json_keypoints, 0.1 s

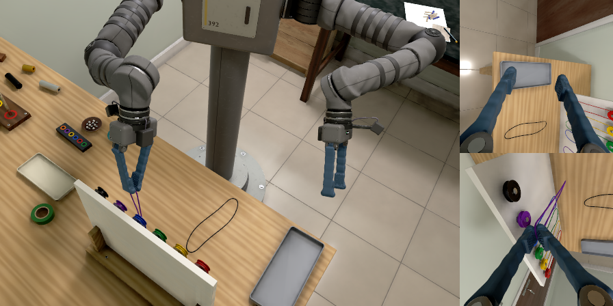R 745 -104 309, 50 3 -87, -77 48 -42, 0. L 607 371 270, 65 17 -74, 72 -46 52, 70. Camera 1189 148 1093, -60 -5 -80, -18 98 8
{"right": {"points": [685.3, -108.3, 412.9, 752.6, -109.2, 313.1, 737.1, -99.7, 304.6]}, "left": {"points": [529.4, 351.4, 358.9, 639.4, 350.5, 293.3, 575.2, 392.0, 246.4]}}

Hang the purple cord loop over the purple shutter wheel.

{"right": {"points": [685.5, -108.4, 413.0, 752.9, -109.4, 313.2, 737.2, -99.7, 304.6]}, "left": {"points": [529.5, 351.3, 358.9, 639.5, 350.4, 293.2, 575.2, 391.9, 246.4]}}
